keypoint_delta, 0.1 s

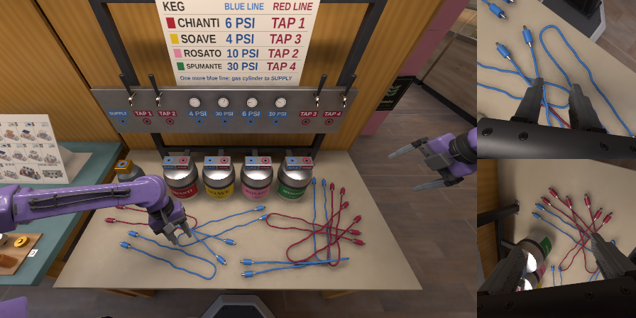R 481 407 322, -14 94 31, 40 34 -85, 94. L -186 608 211, 24 94 -24, -89 12 -43, 38. Base. Head 1 48. Camera 740, 0 74 67, 100 0 0

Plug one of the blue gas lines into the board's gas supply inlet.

R500500500 L530530499543481470527483494 B500500500
